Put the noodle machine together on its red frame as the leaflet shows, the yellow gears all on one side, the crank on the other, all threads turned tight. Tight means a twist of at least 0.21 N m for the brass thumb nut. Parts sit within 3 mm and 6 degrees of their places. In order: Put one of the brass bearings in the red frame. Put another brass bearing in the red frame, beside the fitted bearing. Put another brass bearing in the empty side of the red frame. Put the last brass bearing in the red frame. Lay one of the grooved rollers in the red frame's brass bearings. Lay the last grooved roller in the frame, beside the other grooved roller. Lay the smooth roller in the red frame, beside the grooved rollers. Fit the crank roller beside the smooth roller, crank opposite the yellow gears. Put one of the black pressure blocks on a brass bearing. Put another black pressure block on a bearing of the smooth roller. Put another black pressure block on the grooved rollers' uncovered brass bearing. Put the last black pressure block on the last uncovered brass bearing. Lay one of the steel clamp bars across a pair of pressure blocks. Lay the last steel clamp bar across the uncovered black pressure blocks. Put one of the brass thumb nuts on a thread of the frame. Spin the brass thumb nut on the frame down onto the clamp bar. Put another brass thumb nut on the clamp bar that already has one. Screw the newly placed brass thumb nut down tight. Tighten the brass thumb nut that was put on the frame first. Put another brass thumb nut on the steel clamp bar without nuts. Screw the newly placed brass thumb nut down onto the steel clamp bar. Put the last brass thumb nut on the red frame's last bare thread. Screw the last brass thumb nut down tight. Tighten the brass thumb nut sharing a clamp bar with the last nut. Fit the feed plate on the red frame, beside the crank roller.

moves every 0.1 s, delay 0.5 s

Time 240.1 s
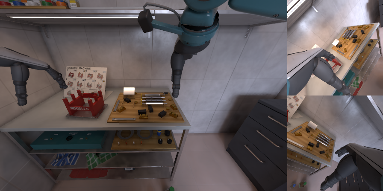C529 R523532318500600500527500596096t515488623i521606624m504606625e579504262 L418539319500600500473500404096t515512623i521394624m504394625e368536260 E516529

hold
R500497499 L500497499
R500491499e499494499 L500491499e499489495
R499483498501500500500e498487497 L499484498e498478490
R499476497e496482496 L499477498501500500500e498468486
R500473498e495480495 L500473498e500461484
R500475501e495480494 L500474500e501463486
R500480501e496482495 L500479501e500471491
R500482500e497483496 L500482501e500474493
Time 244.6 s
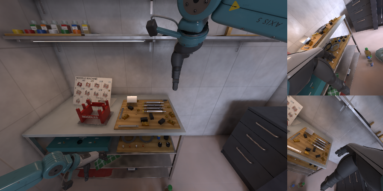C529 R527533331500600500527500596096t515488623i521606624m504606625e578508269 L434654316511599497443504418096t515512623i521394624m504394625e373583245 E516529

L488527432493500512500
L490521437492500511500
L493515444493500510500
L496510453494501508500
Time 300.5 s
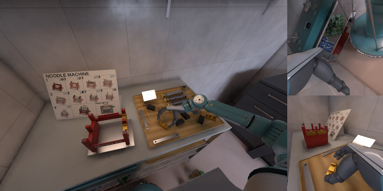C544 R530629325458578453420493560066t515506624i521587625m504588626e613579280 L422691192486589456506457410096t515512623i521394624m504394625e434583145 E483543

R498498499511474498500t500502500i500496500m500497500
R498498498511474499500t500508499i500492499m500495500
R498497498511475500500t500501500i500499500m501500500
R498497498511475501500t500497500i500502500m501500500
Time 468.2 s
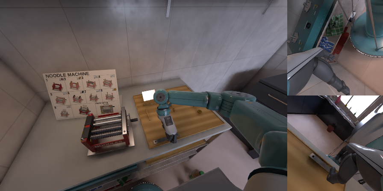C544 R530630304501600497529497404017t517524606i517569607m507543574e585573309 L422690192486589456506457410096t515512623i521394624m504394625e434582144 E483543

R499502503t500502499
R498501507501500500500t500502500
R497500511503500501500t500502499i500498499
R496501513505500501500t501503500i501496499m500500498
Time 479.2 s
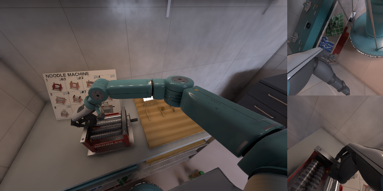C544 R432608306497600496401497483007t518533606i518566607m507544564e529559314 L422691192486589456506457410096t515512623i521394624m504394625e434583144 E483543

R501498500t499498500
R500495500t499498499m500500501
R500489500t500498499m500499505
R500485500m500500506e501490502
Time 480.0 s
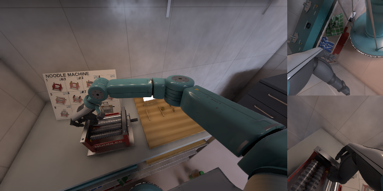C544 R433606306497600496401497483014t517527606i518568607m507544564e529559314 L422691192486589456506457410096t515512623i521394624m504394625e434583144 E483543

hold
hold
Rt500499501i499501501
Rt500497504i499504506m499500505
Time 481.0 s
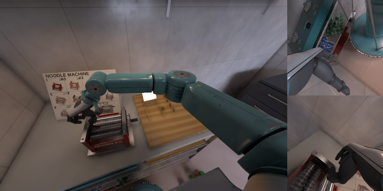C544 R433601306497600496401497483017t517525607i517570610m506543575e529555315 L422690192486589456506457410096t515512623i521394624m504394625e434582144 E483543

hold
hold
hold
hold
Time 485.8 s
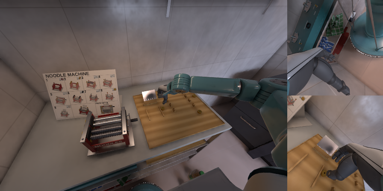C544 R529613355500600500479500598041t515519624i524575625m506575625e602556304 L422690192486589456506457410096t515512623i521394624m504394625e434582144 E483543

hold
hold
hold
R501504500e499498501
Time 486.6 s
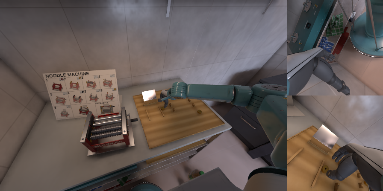C544 R532624357500600500488500599041t515519624i524575625m506575625e601560303 L422690192486589456506457410096t515512623i521394624m504394625e434582144 E483543

R500519500
R500513500
R500508500
R500504500
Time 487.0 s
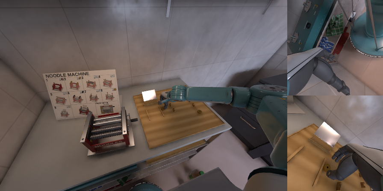C544 R533627357500600500488500599041t515519624i524575625m506575625e601561303 L422691192486589456506457410096t515512623i521394624m504394625e434583144 E483543

hold
R500500500
Rt500503500i500497500m500497500
Rt500508500i500491500m500492500
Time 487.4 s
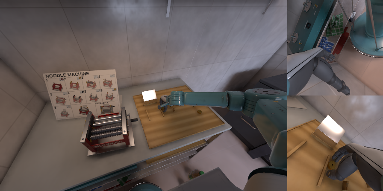C544 R533636357500600500488500599041t515519624i524575625m506575625e600565303 L422691192486589456506457410096t515512623i521394624m504394625e434583144 E483543

Rt500512500i500488500m500488500
Rt500511500i500488500m500488500
Rt500510500i500494500
Rt500500499i499498499m500500499
Rt501504498i499496498m500499498
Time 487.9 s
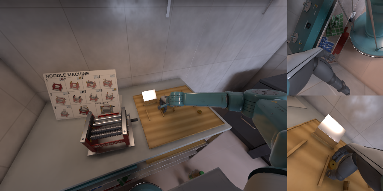C544 R533637357500600501488499599041t515519624i524574625m506575625e600565303 L422691192486589456506457410096t515512623i521394624m504394625e434583144 E483543

Rt501509497i499494498m500497498
Rt501511497m500496498
Rm500496499
Ri499494498
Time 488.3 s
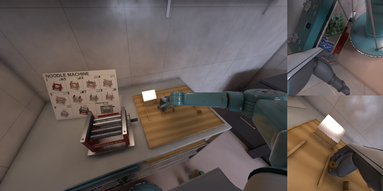C544 R533636357500600501488499599020t515528625i524564626m506563626e599565303 L422691192486589456506457410096t515512623i521394624m504394625e434583144 E483543

Ri499493498
hold
R500499500
R500497500
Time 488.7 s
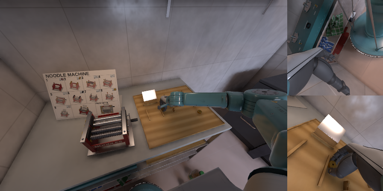C544 R533637357500600501488499599020t515528624i524564626m506563625e600565303 L422691192486589456506457410096t515512623i521394624m504394625e434583144 E483543

R500494500
R498488500500499500500
R495480501500497500500
R488472502500494500500
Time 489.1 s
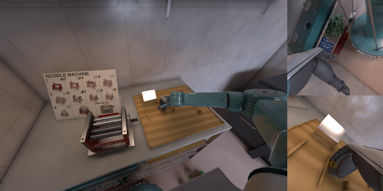C544 R533637357500600501488499599020t515529624i524564626m506562625e600565303 L422690192486589456506457410096t515512623i521394624m504394625e434583144 E483543

R479467502500490500500e496484508
R469465502500484500500
R462466502499479500500
R456470499499476500500t502510498
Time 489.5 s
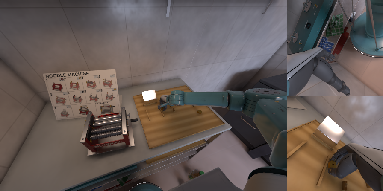C544 R533634357500600501487499599020t515529624i524564626m506562625e600564303 L422690192486589456506457410096t515512623i521394624m504394625e434583144 E483543

R453474496500474500500
R453476491500473500500
R454477487500472501500e477488513
R456477483500471501500
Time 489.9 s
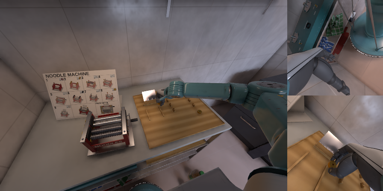C544 R524621358500600501473499596020t515529624i524564626m506562625e598558306 L422690192486589456506457410096t515512623i521394624m504394625e434583144 E483543

R458478478500472500500
R460479473500472500500
R463481470500472500500
R466483468500473501500
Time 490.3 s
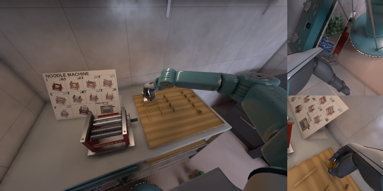C544 R505609356501600500439500579020t515528624i524564626m506562625e589554312 L422690192486589456506456410096t515512623i521394624m504394625e434583144 E483543

R470488467500475500500
R477494472500481500500
R484499479500487500500e486499502
R491503488499492500500e492500501
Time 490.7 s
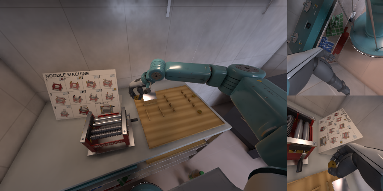C544 R486599346500600500412500547020t515528624i524564626m506562625e578550317 L422690192486589456506457410096t515512623i521394624m504394625e434582144 E483543

R496505495e497501500
hold
hold
hold
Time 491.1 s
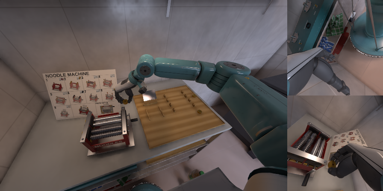C544 R474594334500600501401500516020t515528624i524564626m506562625e568549319 L422690192486589456506456410096t515512623i521394624m504394625e434582144 E483543

R500503501
R499506502
R499507501
R500506500
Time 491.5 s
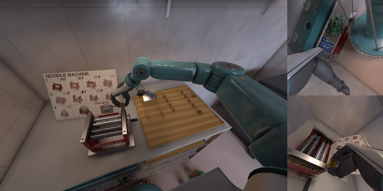C544 R471596330500600500400500506020t515528624i524564626m506562625e566549320 L422691192486589456506457410096t515512623i521394624m504394625e434583144 E483544

R500505500
hold
R500502500
hold
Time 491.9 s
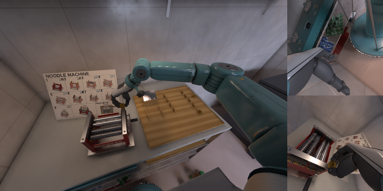C544 R471597330500600500400500506020t515528624i524564626m506562625e566550320 L422691192486589456506457410096t515512623i521394624m504394625e434583144 E483543

R500501500
R501501500500502501500
R501502500500517500500
R501502500500533499500
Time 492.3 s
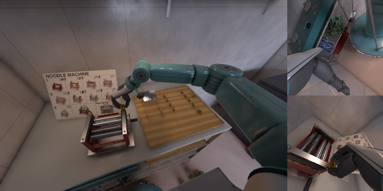C544 R471599330500600500400500506020t515528624i524564626m506562625e566551320 L422691192486589456506457410096t515512623i521394624m504394625e434583144 E483543

R501501499500541500500
R500501499500543500500t503510497i498493498
R500501499500543500500
R500501499501543500500
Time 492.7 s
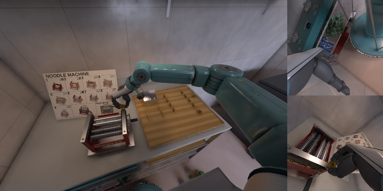C544 R471600330499600500401499510019t515529624i525564626m506562625e566552320 L422691192486589456506457410096t515512623i521394624m504394625e434583145 E483543

R500501499501543500500e467501501
R499501499500543500500
R499501500500543499500
R499501499500540499500e462500495
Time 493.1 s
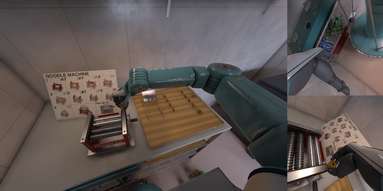C544 R471600330500600500423500564019t515529624i524564626m506563625e564551320 L422691192486589456506457410096t515512623i521394624m504394625e434583144 E483543

R499501499500525499500
hold
R500500499500502500500
hold
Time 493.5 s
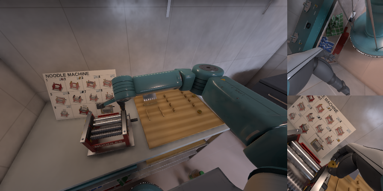C544 R471599330499600500476500597020t515528624i524564625m506562625e552551320 L422690192486589456506457410096t515512623i521394624m504394625e434583144 E483544

hold
Rt502508498i499495499m500498499
R499501500t501503500i500498500m500499500
Rt500499500i500501500m500501500
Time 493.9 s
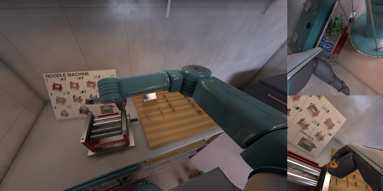C544 R471600330500600500505500600020t515528624i524564625m506562625e541552319 L422691192486589456506457410096t515512623i521394624m504394625e434583145 E483543

Rt500499500m500501500
Rt500498500i500502500m500502500
Rt500498500i500502500m500502500
Rt500494500i500506500m500507500
Rt500494500i500507500m500509500
Rm500507500
Rm500503500
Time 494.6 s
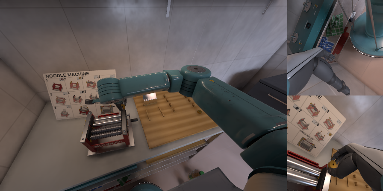C544 R471600330500600500506500600023t515527624i524565626m506564625e541552319 L422691192486589456506457410096t515512623i521394624m504394625e434583144 E483543

hold
hold
R500500501
R501501506
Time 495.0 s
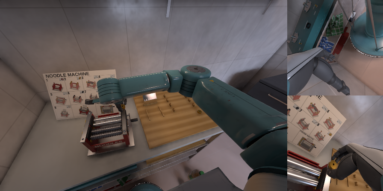C544 R471600330500600500506500600036t515521624i524572626m506572625e541552319 L422691192486589456506457410096t515512623i521394624m504394625e434583144 E483543

R500501511500499500500
R493501513500495500500
R486500513500491500500
R488500517501489500500t502505500e501494501
R495500520501488501500t503509500
R506500518500488501500t500511500
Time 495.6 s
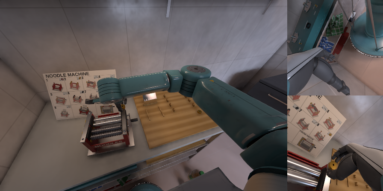C544 R471600331500600500506500600038t515520624i524573626m506573625e541552319 L422691192486589456506457410096t515512623i521394624m504394625e434583144 E483543

R514500512500488500500t497511499
R518501502501488500500t493506499
R516502492500488500500t492500500
R508502484500488500500t493496500
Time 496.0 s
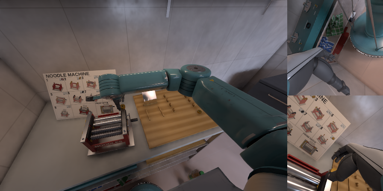C544 R467600336501600500494500600046t516513625i524573626m506573625e541551319 L422691192486589456506457410096t515512623i521394624m504394625e434583145 E483543

R499501480500488500500t496494501
R489501481500488500500t499492501
R481500486500488500500t502491501
R477500495499488500500t507493501e488497500
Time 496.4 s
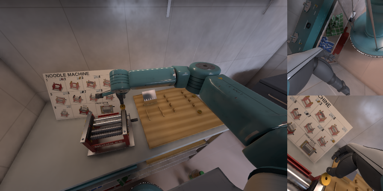C544 R470600341500600501478499597031t519528624i524573626m506573625e550550320 L422690192486589456506457410096t515512623i521394624m504394625e434583144 E483543

R477500505500488500500t511499501e490496500
R485500514500488501500t512506501
R495499519500488501500t507512500
R506499517500489500500t501514499
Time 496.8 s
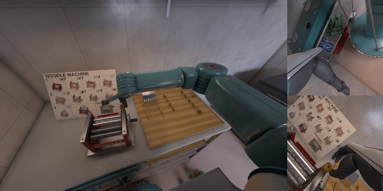C544 R471600335500600501461499592034t507525623i524573626m506573625e554550320 L422690192486589456506457410096t515512623i521394624m504394625e434583144 E483543

R514500512501489500500t496512499
R518501503501488500500t494505500
R518502492500488500500t492498501
R510502483499488500500t490492501
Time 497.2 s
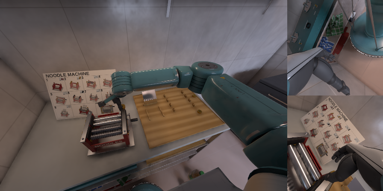C544 R464600334501600500447500585050t515509625i524573626m506573625e550549320 L422690192486589456506457410096t515512623i521394624m504394625e434582145 E483544

R501502477499487500500t492486502
R490502478500487500500t497484502
R482501482500488500500t504486502
R478500492499488500500t509493501e484496501
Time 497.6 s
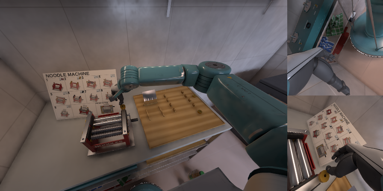C544 R466599339500600501434499575030t524529623i524573626m506573625e558549320 L422690192486589456506457410096t515512623i521394624m504394625e435582144 E483543

R479500503499488501500t511502501
R486499513500488501500t509510501
R495499518501488501500t504516500
R506500518501488500500t497518499
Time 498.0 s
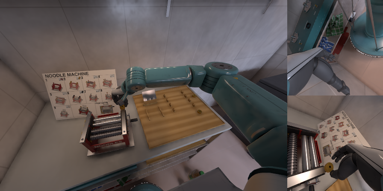C544 R468600332500600501420499560037t505521623i524573626m506573625e561550320 L421690192486589456506456410096t515512623i521394624m504394625e434582144 E483543

R515501514501488500500t491515499
R519501506501488500500t486510500
R520502495500488500500t485498501
R513503484500487499500t487489502
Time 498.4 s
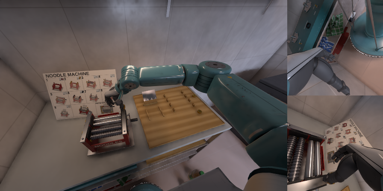C544 R461600331500600500412500547054t518504625i524573626m506573625e556549321 L422690192486589456506457410096t515512623i521394624m504394625e434582145 E483543

R505502478500487499500t491480504
R495503477499488499500t498475505
R489504480499488499500t501472505
R486504488498488499500t508472505
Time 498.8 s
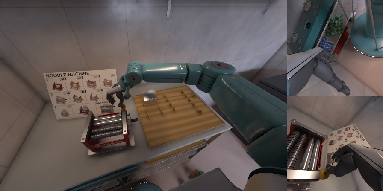C544 R464599336499600500405499532027t527532622i524573626m506573625e560549321 L422690192486589456506457410096t515512623i521394624m504394625e435582145 E483544

R486504496498488499500t515476505
R492504505499489499500t520482504
R499504511499489500500t521489503
R509504510499489500500t523494502
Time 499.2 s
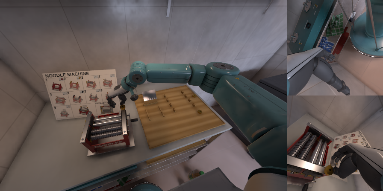C544 R465599330499600502401499512022t500537619i524573626m506573625e562550320 L422690191486589456506456410096t515512623i521394624m504394625e434582144 E483543

R516503506499489500500t520497501e508502499
R519502497499489500500t516500500
R517500488500489500500t511504500
R511500482500489500500t502507500
